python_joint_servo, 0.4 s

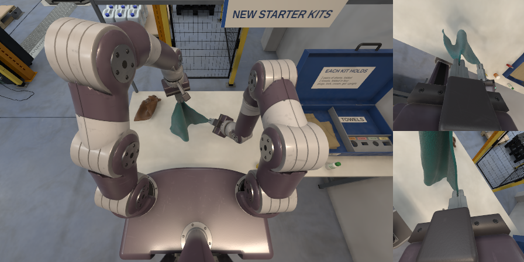R joints -3 23 49 115 -28 -57 -44, 426 -80 1141, 64 43 -64, 77 -42 48, 2. L joints -17 22 -1 112 0 39 35, 447 72 1294, 13 -4 -99, 31 -95 7, 3. Torso joints 973. Base. Head 0 62. Camera 7 -1 1830, 47 0 -88, 0 -100 0
right.servo_j([-0.055, 0.401, 0.862, 2.013, -0.492, -0.999, -0.760])
right.gripper.move(0.002)
left.servo_j([-0.295, 0.392, -0.010, 1.948, -0.005, 0.676, 0.617])
left.gripper.move(0.003)
torso.move(0.973)
base.move(0.000, 0.000, 0.000)
head.move(-0.001, 1.084)

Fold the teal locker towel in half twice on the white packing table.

right.servo_j([-0.131, 0.310, 0.834, 2.071, -0.327, -0.876, -0.874])
right.gripper.move(0.000)
left.servo_j([-0.283, 0.377, 0.001, 1.962, -0.013, 0.665, 0.338])
left.gripper.move(0.000)
